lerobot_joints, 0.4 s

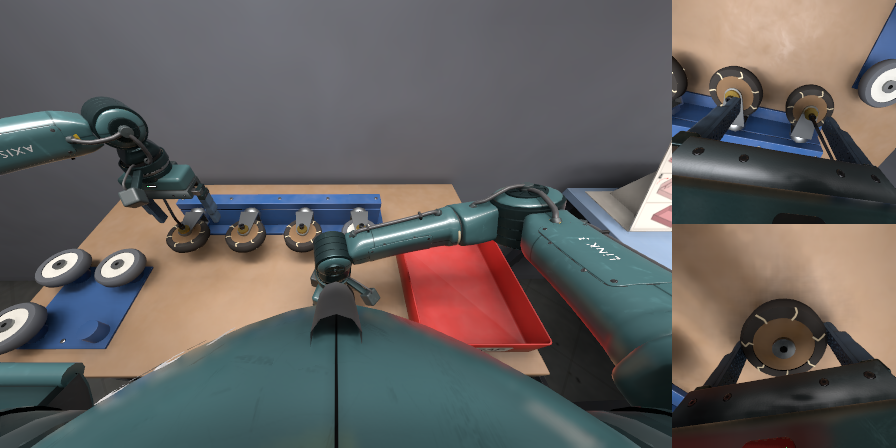R joints 71 14 -104 107 66 -79 28, 315 6 16, 0 0 -100, -94 34 0, 99. L joints 102 66 -106 106 -87 82 40, 438 327 181, 1 -1 -100, -1 100 -1, 110. Torso joints 445. Base. Head 0 50. Camera 106 0 549, 64 0 -77, 0 -100 0
{"right_j1.pos": 70.5, "right_j2.pos": 14.0, "right_j3.pos": -104.4, "right_j4.pos": 107.0, "right_j5.pos": 65.7, "right_j6.pos": -78.5, "right_j7.pos": 27.9, "right_grip.pos": 90, "left_j1.pos": 101.5, "left_j2.pos": 65.5, "left_j3.pos": -106.4, "left_j4.pos": 105.9, "left_j5.pos": -86.9, "left_j6.pos": 82.5, "left_j7.pos": 39.9, "left_grip.pos": 100, "t1.pos": 445.3, "forward.pos": 0.0, "left.pos": 0.0, "turn_left.pos": 0.0, "pan.pos": 0.1, "tilt.pos": 49.9}

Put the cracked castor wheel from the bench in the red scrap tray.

{"right_j1.pos": 76.6, "right_j2.pos": 24.9, "right_j3.pos": -100.6, "right_j4.pos": 116.5, "right_j5.pos": 71.4, "right_j6.pos": -81.5, "right_j7.pos": 22.0, "right_grip.pos": 78, "left_j1.pos": 101.5, "left_j2.pos": 65.5, "left_j3.pos": -106.4, "left_j4.pos": 105.9, "left_j5.pos": -86.9, "left_j6.pos": 82.5, "left_j7.pos": 39.9, "left_grip.pos": 100, "t1.pos": 445.3, "forward.pos": -0.1, "left.pos": 0.0, "turn_left.pos": 0.0, "pan.pos": 0.2, "tilt.pos": 49.9}
